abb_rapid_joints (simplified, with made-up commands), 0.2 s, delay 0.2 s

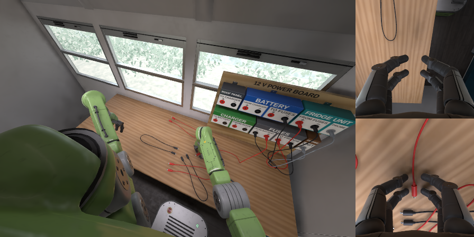R joints -31 6 46 35 143 102 -51, 506 34 21, 7 -6 -100, -63 -77 0, 26, tips 18 -21 147, 18 21 147, -18 21 147, -18 -21 147. L joints 53 -18 85 49 66 -155 14, 325 526 222, 0 0 -100, -100 -2 0, 26, tips 18 21 147, 18 -21 147, -18 -21 147, -18 21 147. Torso joints 743. Base. Camera 104 33 826, 59 26 -76, 40 -92 0
T_ROB_R: MoveAbsJ [-30.9,6.2,45.7,34.7,143.3,102.4,-51.3], v10, fine, tool0;
T_ROB_R: g_MoveTo 25.6;
T_ROB_R: Set_thumb [18.2,-20.8,146.9];
T_ROB_R: Set_index [18.4,20.8,146.8];
T_ROB_R: Set_middle [-18.4,20.8,146.7];
T_ROB_R: Set_ring [-18.4,-21.4,146.9];
T_ROB_L: MoveAbsJ [53.4,-18.1,84.7,49.0,66.1,-154.9,13.9], v10, fine, tool0;
T_ROB_L: g_MoveTo 26.1;
T_ROB_L: Set_thumb [18.4,21.2,146.6];
T_ROB_L: Set_index [18.4,-20.9,146.7];
T_ROB_L: Set_middle [-18.4,-20.9,146.7];
T_ROB_L: Set_ring [-18.4,20.9,146.7];
Set_torso [743.0];
Set_base [0.0,0.0,0.0];

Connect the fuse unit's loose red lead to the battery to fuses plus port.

T_ROB_R: MoveAbsJ [-30.9,6.6,44.7,34.6,143.8,101.4,-50.7], v20, fine, tool0;
T_ROB_R: g_MoveTo 7.3;
T_ROB_R: Set_thumb [18.2,-10.5,147.0];
T_ROB_R: Set_index [18.4,11.4,146.9];
T_ROB_R: Set_middle [-18.4,12.8,146.7];
T_ROB_R: Set_ring [-18.4,-11.6,147.0];
T_ROB_L: g_MoveTo 25.7;
T_ROB_L: Set_thumb [18.4,20.5,147.0];
T_ROB_L: Set_index [18.4,-20.6,146.8];
T_ROB_L: Set_middle [-18.4,-20.6,146.8];
T_ROB_L: Set_ring [-18.4,20.6,146.8];
Set_base [0.1,0.0,0.0];
